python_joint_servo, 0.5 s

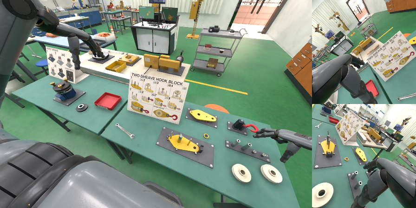R joints 1 64 4 106 92 -73 -28, 502 -380 947, -10 12 -99, 73 68 1, 96, tips 17 -13 122, 29 106 123, 6 107 125, -13 40 67. L joints -16 80 59 124 91 -97 22, 404 451 1247, 0 0 -100, -100 0 0, 96, tips 17 13 122, 29 -106 123, 6 -107 125, -18 -107 121. Torso joints 682. Base. Camera 123 32 1436, 63 27 -73, 40 -92 0
right.servo_j([0.023, 1.124, 0.073, 1.852, 1.604, -1.267, -0.491])
right.gripper.move(0.096)
right.move_thumb(0.017, -0.013, 0.122)
right.move_index(0.029, 0.106, 0.123)
right.move_middle(0.006, 0.107, 0.125)
right.move_ring(-0.013, 0.040, 0.067)
left.servo_j([-0.284, 1.388, 1.026, 2.165, 1.590, -1.692, 0.389])
left.gripper.move(0.096)
left.move_thumb(0.017, 0.013, 0.122)
left.move_index(0.029, -0.106, 0.123)
left.move_middle(0.006, -0.107, 0.125)
left.move_ring(-0.018, -0.107, 0.121)
torso.move(0.682)
base.move(0.000, 0.000, 0.000)

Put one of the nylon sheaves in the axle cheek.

right.servo_j([-0.204, 1.156, 0.223, 1.808, 1.644, -1.203, -0.774])
left.servo_j([-0.285, 1.385, 1.025, 2.168, 1.588, -1.691, 0.388])
torso.move(0.683)
